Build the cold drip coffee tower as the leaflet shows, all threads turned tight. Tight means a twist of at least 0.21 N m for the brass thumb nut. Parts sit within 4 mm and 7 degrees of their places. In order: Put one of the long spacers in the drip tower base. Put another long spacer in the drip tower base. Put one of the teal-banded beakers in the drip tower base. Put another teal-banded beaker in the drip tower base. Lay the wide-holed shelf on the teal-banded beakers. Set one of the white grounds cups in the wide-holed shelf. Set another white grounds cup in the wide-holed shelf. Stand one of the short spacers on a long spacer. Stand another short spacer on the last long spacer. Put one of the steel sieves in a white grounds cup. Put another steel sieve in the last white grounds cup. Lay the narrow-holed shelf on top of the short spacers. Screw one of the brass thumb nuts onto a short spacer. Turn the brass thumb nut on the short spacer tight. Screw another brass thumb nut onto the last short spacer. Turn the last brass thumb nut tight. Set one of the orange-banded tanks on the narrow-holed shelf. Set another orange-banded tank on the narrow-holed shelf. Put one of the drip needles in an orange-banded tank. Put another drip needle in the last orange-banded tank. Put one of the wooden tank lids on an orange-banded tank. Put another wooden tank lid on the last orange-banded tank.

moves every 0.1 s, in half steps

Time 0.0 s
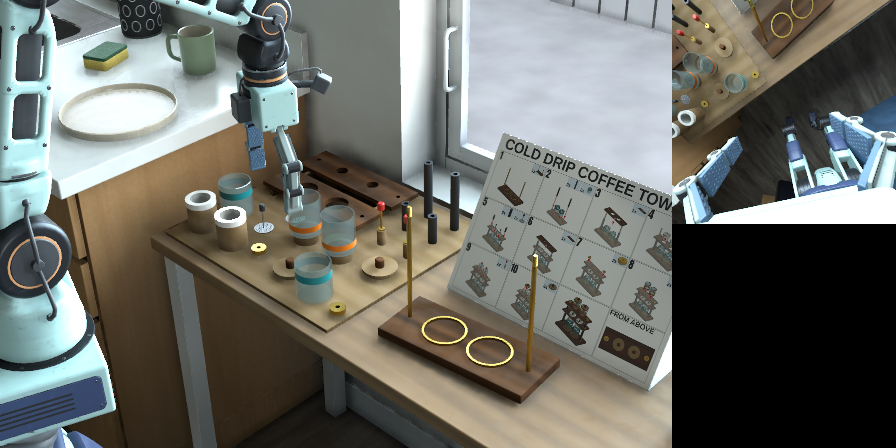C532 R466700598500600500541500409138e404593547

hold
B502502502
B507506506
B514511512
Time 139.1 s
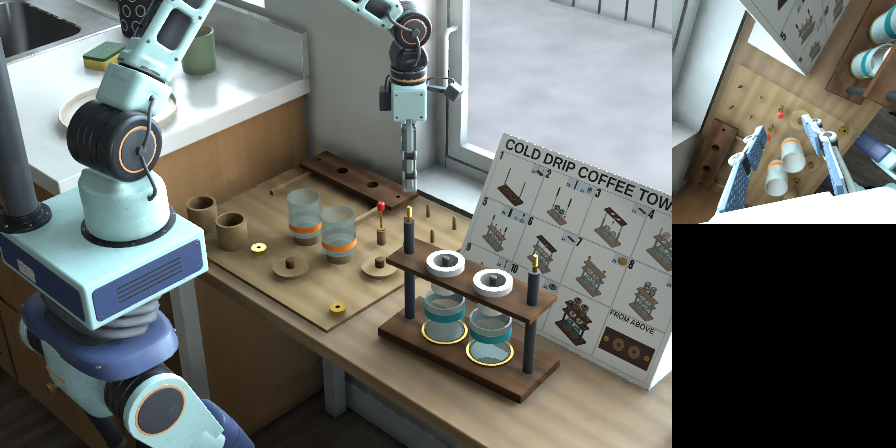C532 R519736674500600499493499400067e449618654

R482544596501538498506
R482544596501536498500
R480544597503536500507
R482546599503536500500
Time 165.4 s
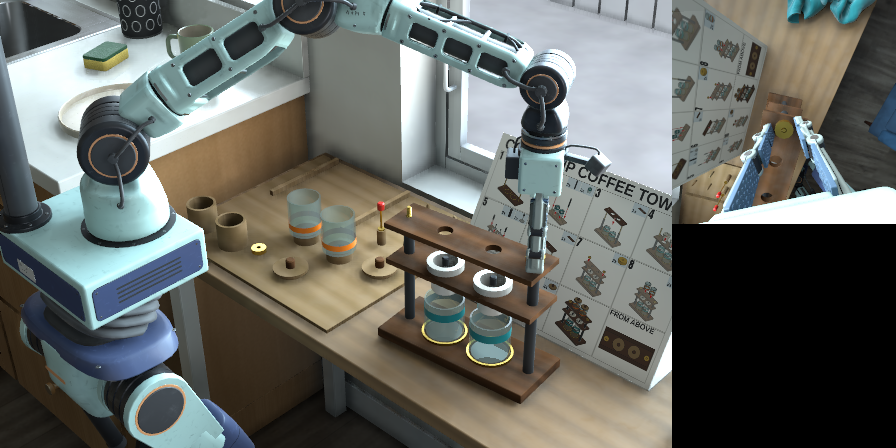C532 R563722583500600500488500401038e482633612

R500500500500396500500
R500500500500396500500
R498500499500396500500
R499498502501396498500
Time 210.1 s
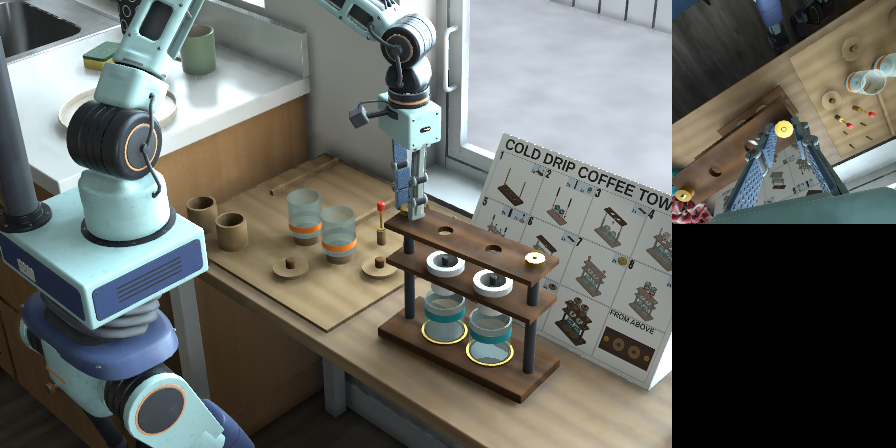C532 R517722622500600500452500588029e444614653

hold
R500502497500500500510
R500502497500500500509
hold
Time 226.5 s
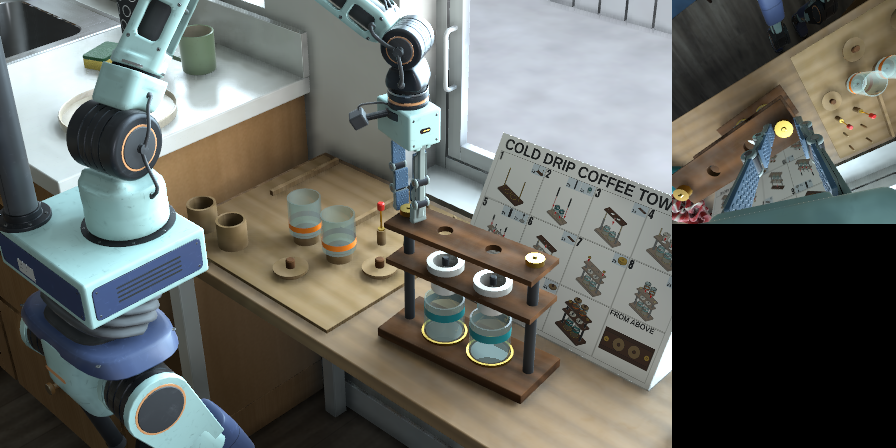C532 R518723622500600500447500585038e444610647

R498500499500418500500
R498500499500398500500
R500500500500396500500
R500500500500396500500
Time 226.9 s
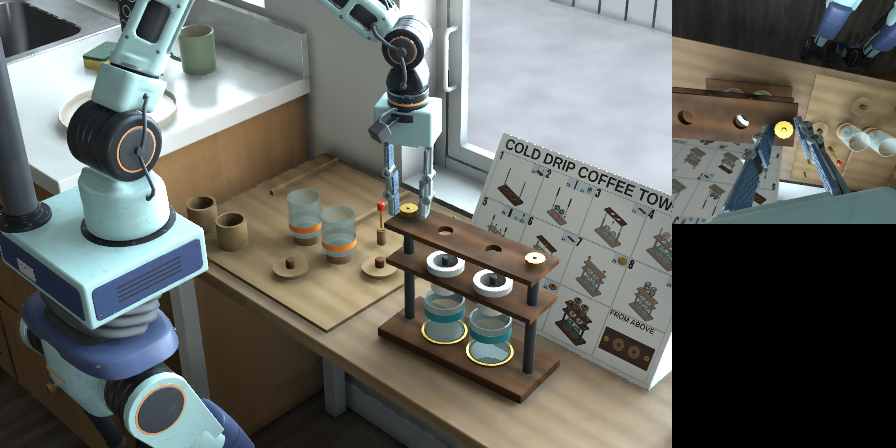C532 R517723622500600500403500525038e445606639

R500500500500396500500
R500500500500396500500
R500500500500394500500
R500500500500396500500
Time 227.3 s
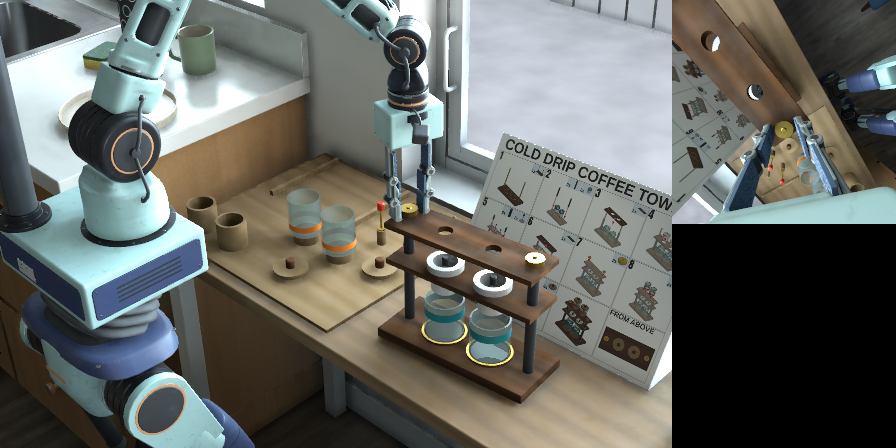C532 R517723622500600500414500448038e445603632

R500500500500396500500
R500500500500396500500
R500500500500396500500
R500498500502396501500
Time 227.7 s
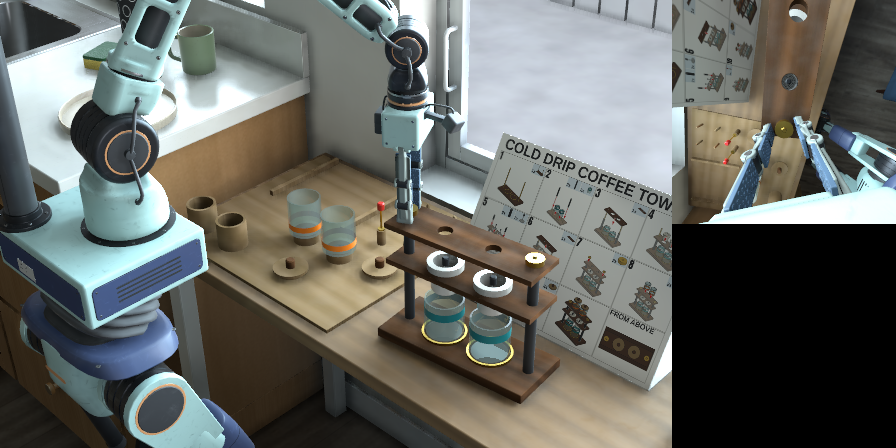C532 R517723622500600500477500403038e446602626

R500500500502396501500
R501500498500396500500e503498484
R500500500500396500500
R500500500500396500500
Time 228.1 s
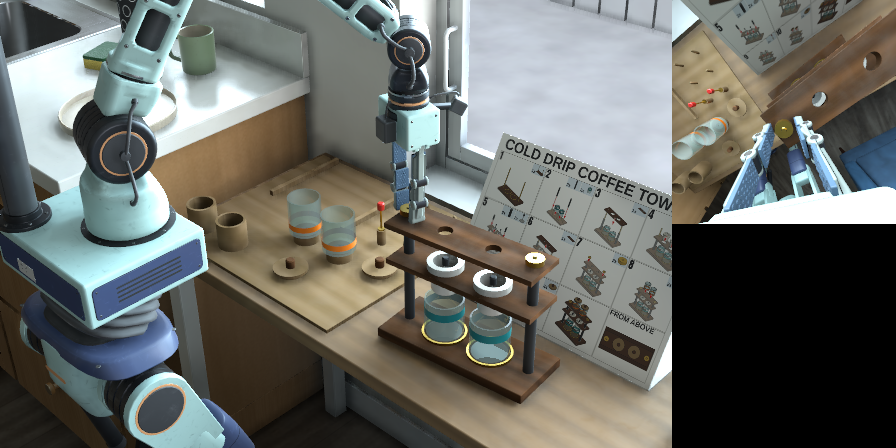C532 R517723622500600500553500415038e446601621

R500500500500396500500
R500500500500396500500
R500500500500394500500
R500500500500396500500
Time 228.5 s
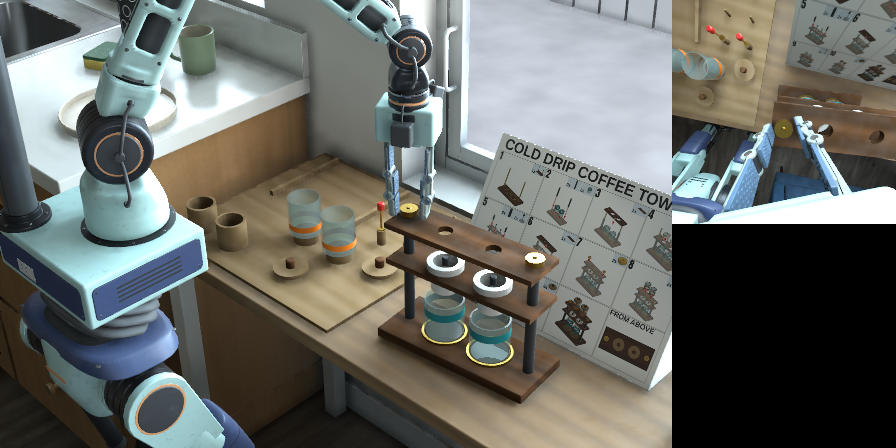C532 R518723622500600499598500479038e447601617

R500500500500396500500
R498500499502396501500
R498500499502396501500
R500500500501396498500
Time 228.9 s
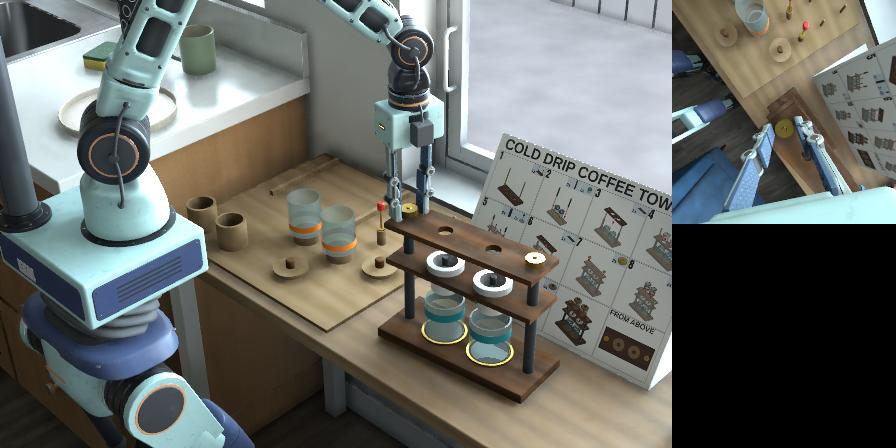C532 R517723622500600500584500555038e448601612

R500500500501398498500
R500500500500412500500
R500500500500430500500
R500500500500452500500
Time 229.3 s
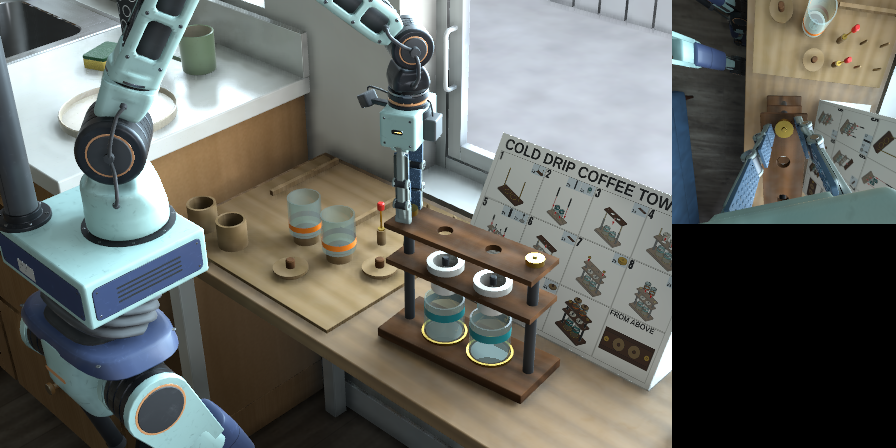C532 R517723622500600500537500593038e448601608

R500500500500472500500
R500500500500486500500
hold
hold
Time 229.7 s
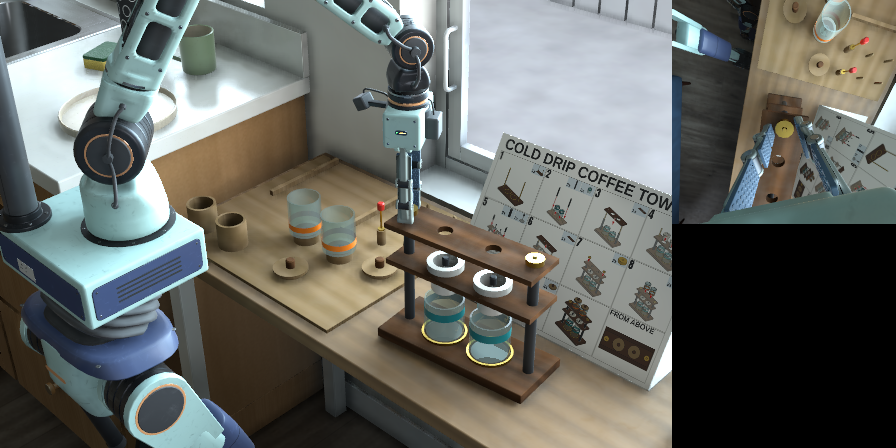C532 R517723622500600500528500596038e448601608

R500500500500502500480
hold
R500500500500500500500
hold
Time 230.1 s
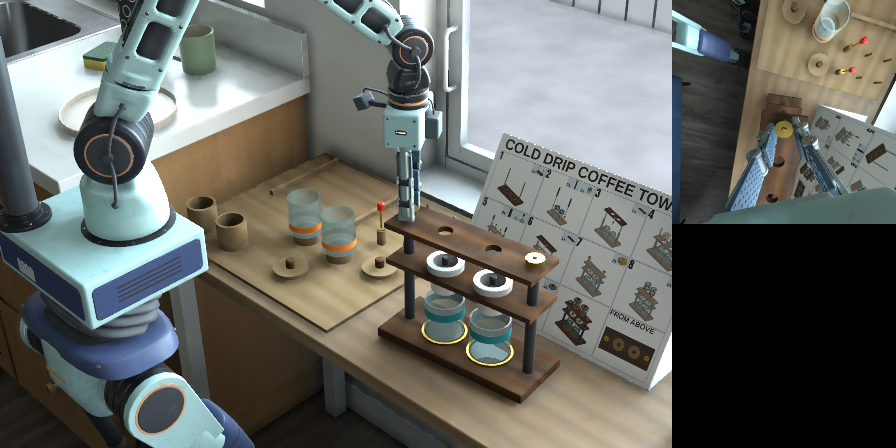C532 R518723622500600500529500596027e448601608

hold
hold
R498500499500506500500
R498500499500544500500
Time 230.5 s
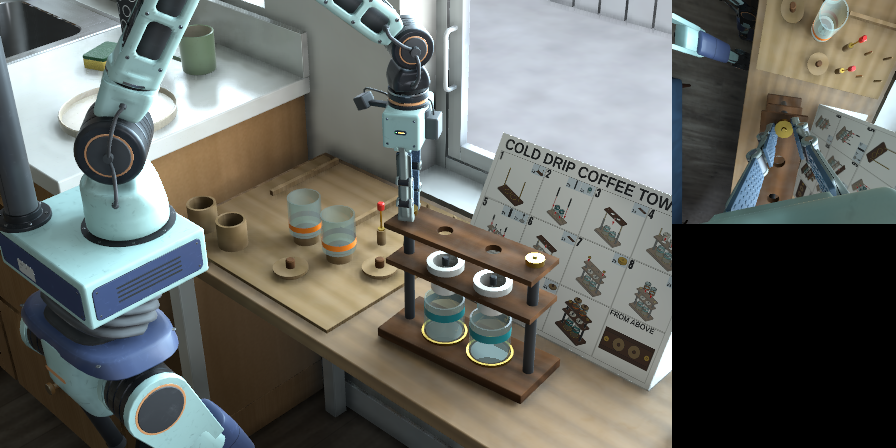C532 R518723622500600500534500594027e448601608

R498500499500584500500
R500500500500600500500
R500500500500604500500
R500500500500604500500
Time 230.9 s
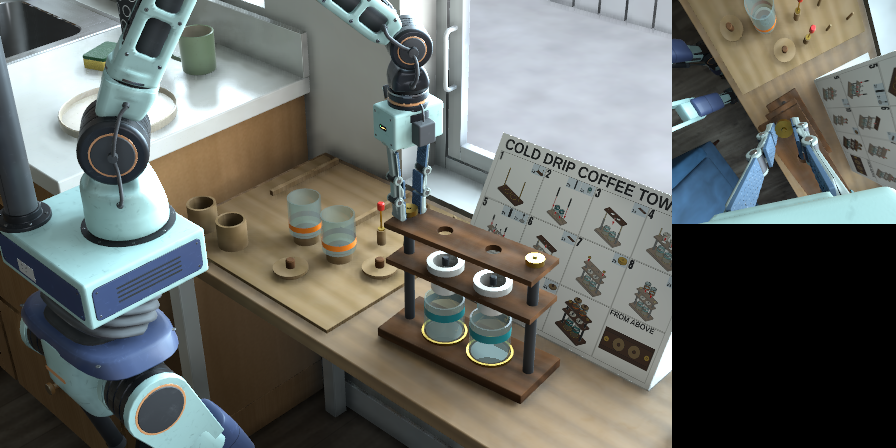C532 R517723622500600500589500545027e447600611

R500500500500604500500
R500500500500602500500
R500500500500604500500
R500500500500604500500
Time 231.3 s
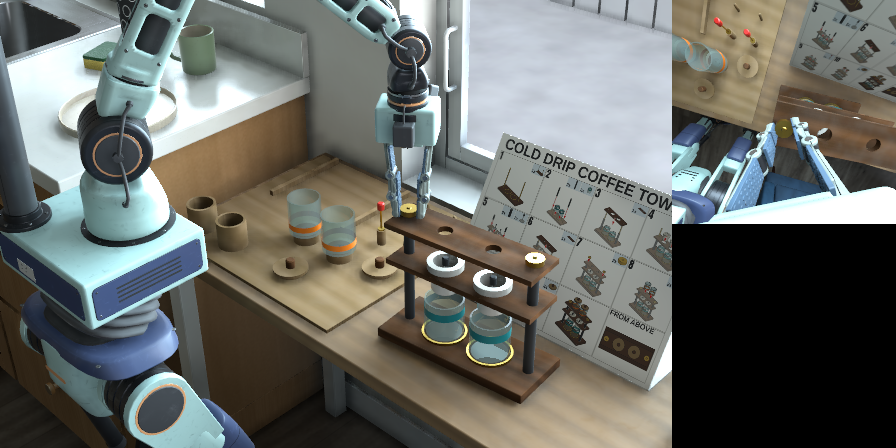C532 R517723622500600500595500469027e447600615

R500500500500604500500e499504527
R500500500500604500500
R500500500500604500500
R500500500500602500500
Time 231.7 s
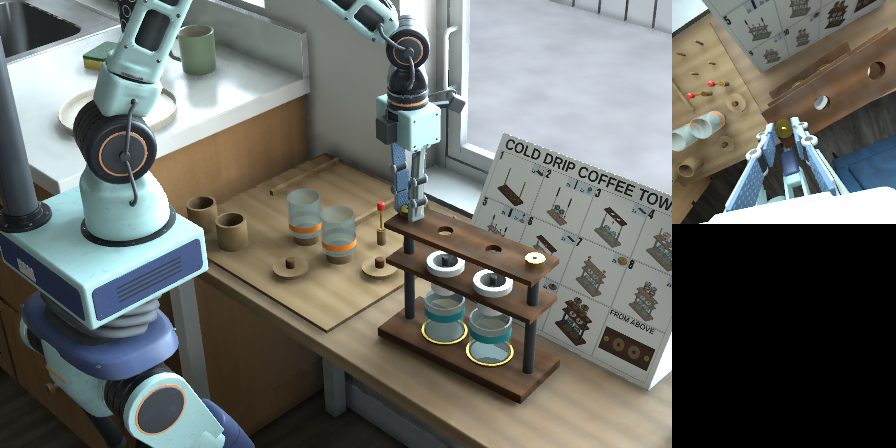C532 R517723622500600500545500411027e446601621

R500500500500602500500
R500500500500602500500
R501500498500604500500
R501500498500604500500
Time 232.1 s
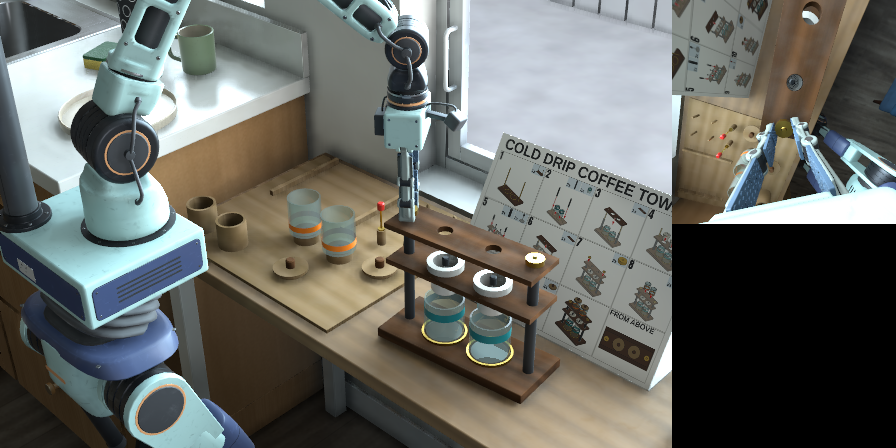C532 R517723622500600500469500405027e446602625

R501500498500604500500
R501500498500604500500
R501500498500602500500
R501500498500602500500
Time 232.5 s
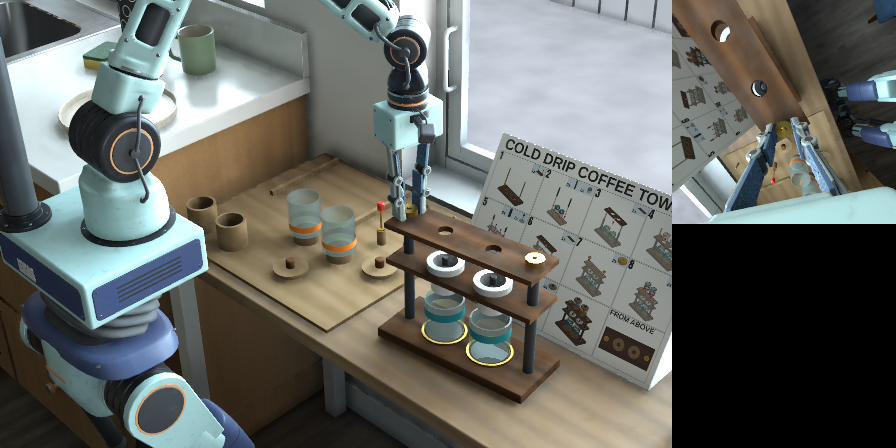C532 R517723622500600500411500455027e445603631

R501500498500604500500e499512536
R501500498500602500500
R500500500500602500500
R500500500500604500500
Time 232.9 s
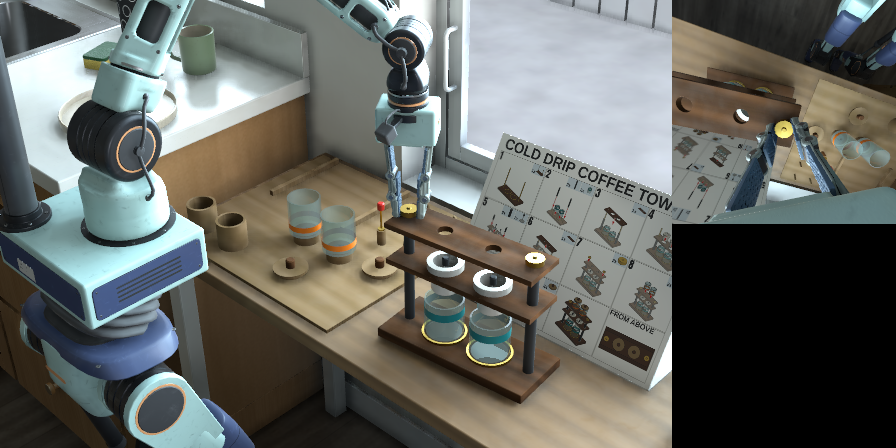C532 R517723622500600500405500531027e445606638

R501500498500604500500
R501502498500602500500
R500500500499596502500
R500500500499560502500
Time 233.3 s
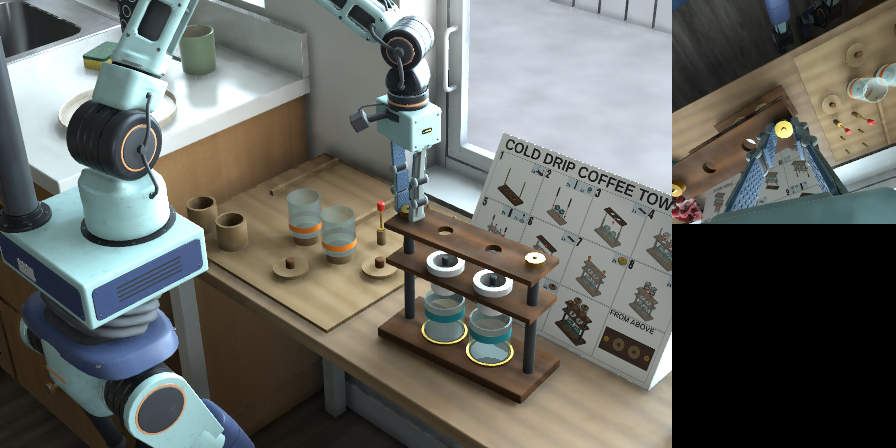C532 R517723622500600500449500586027e445609646

R500500500500520500500
hold
hold
R500500500500500500511
hold
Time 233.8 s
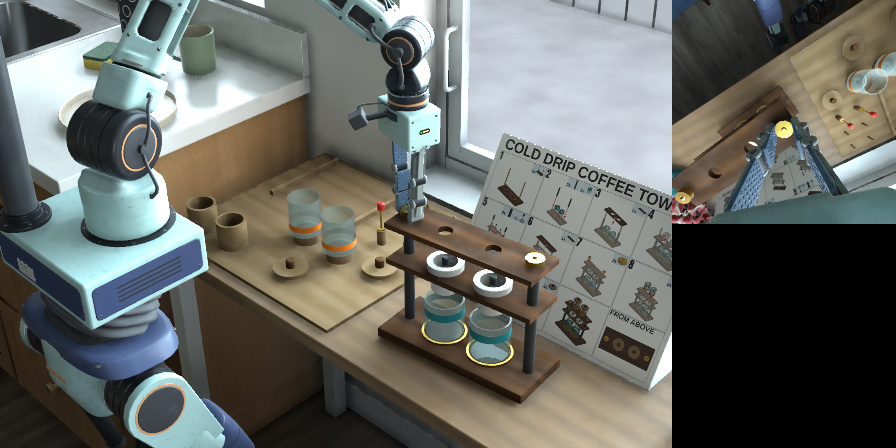C532 R517723622500600500452500588028e445610647

hold
R500500500
R500500500500476500500
R500500500500434500500
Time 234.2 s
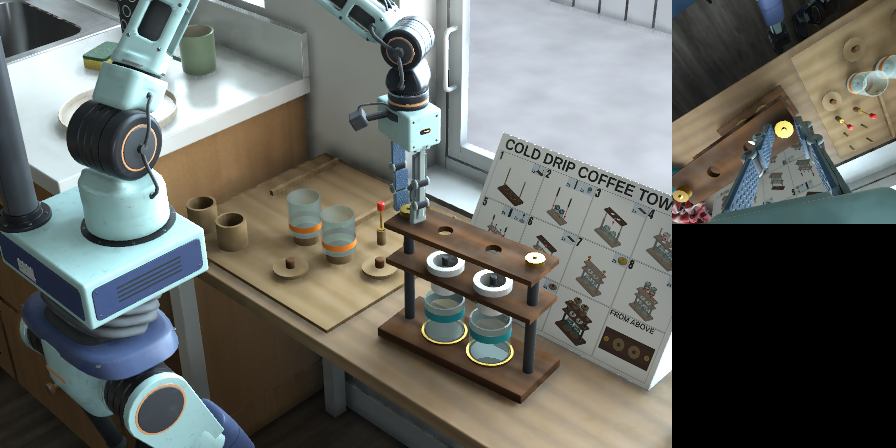C532 R517723622500600500446500584038e445610646

R498500499500404500500
R498500499500396500500
R500500500500396500500
R500500500500396500500
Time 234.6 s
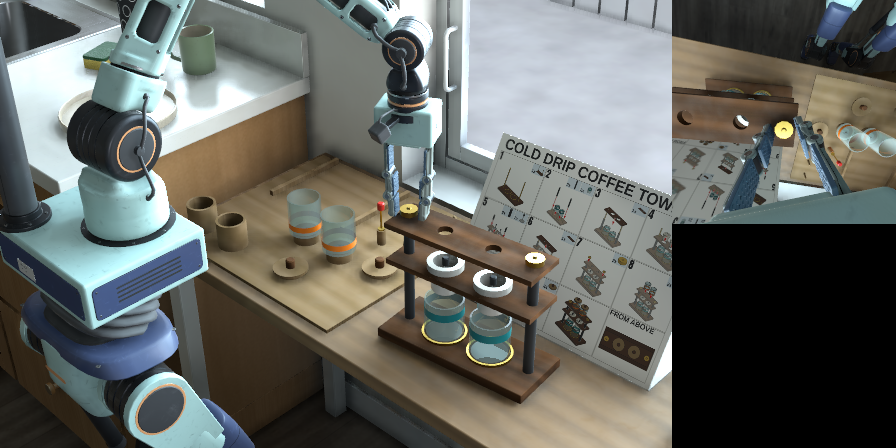C532 R517723622500600500403500525038e445606638

R500500500500396500500
R500500500500396500500
R500500500500396500500
R500500500500396500500
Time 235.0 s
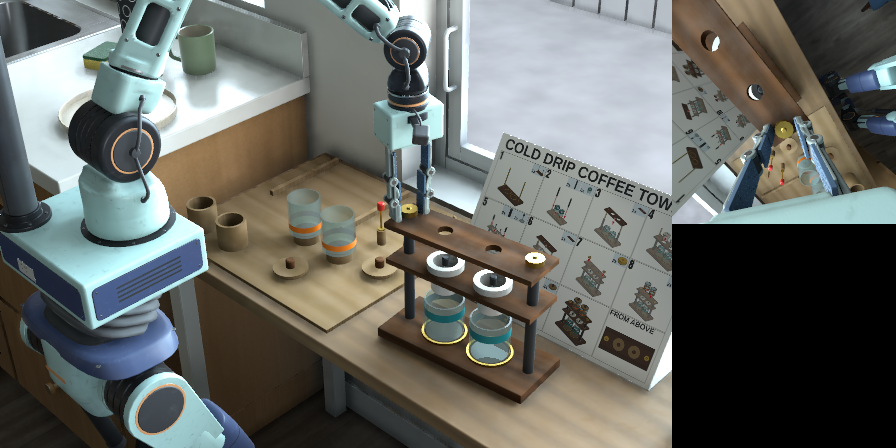C532 R517723622500600499415500448038e445603631

R500500500502396501500
R500500500502396501500
R500500500500396500500
R500498500500396500500
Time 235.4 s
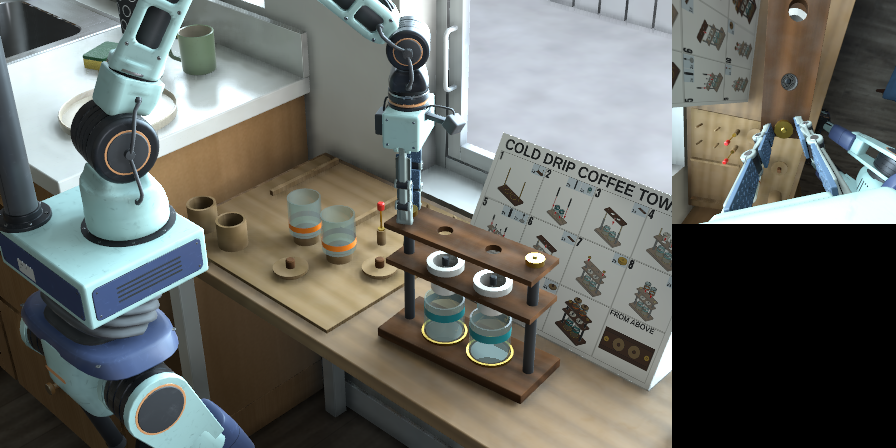C532 R517723622500600500477500403038e446602625

R500498500500396500500
R500500500500396500500
R500500500500396500500
R500500500502398501500e503498484
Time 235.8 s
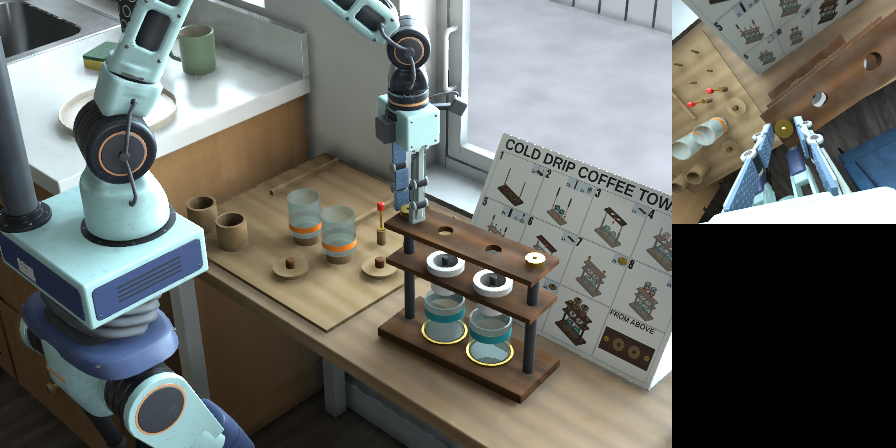C532 R517723622500600499553499415038e446601620

R500500500502396501500
R500500500500396500500
R500500500501396498500
R500500500500396500500
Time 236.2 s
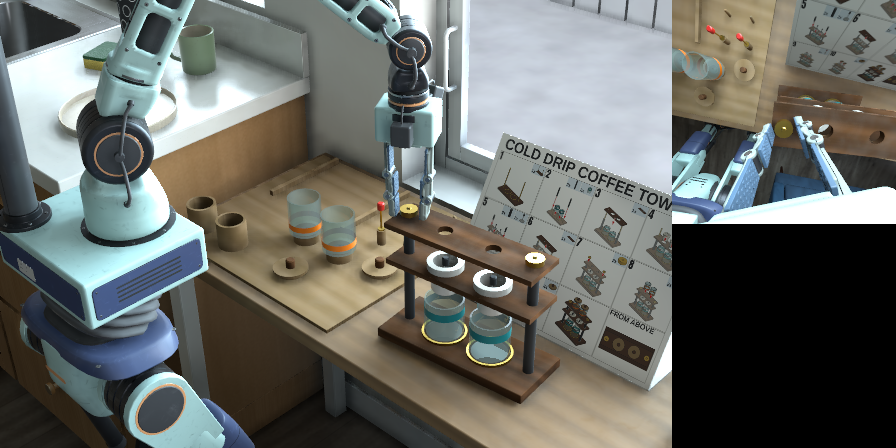C532 R517723622500600500598500479038e447601616

R500500500500396500500
R500500500500396500500
R498500499500396500500
R500500500500396500500
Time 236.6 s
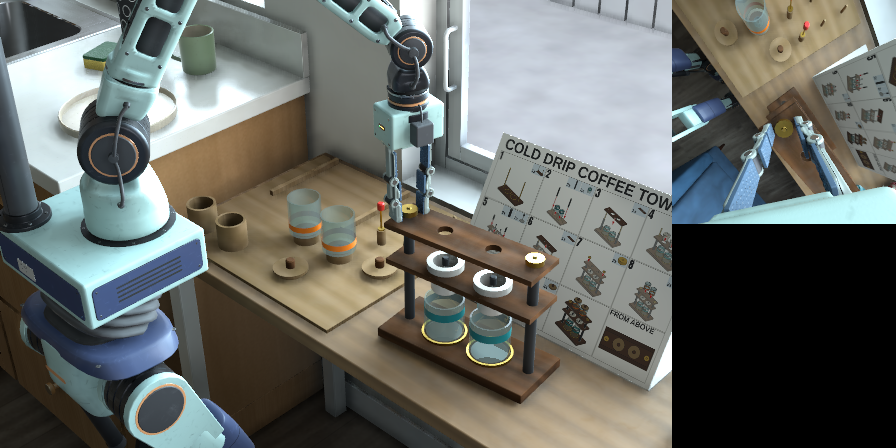C532 R517723622500600499583500555038e448600612

R500500500500406500500
R500500500502422501500
R500500500502442501500
R500500500500462500500
